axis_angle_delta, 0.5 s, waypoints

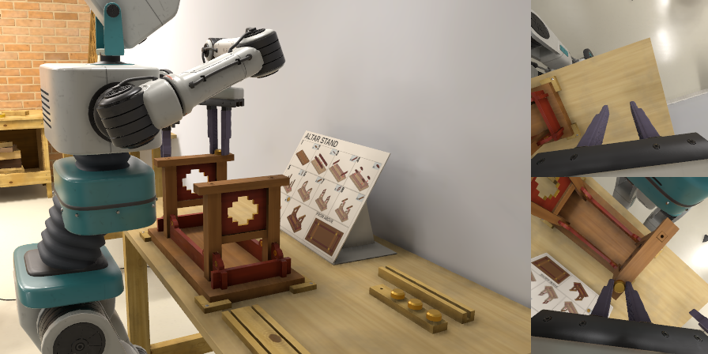R 366 109 245, 0 0 -100, -52 86 0, 27. L 311 419 158, 0 1 -100, 17 98 1, 49. Base. Camera -170 -1189 494, 45 86 -22, 89 -46 1

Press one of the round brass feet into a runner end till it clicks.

right position: -0.1 0.0 0.5; rotation: -0.80 0.58 0.12 0.2; gripper: 0.0
left position: 0.0 0.0 0.0; rotation: 0.01 0.62 0.78 0.1
base: 0.0 0.0 0.0
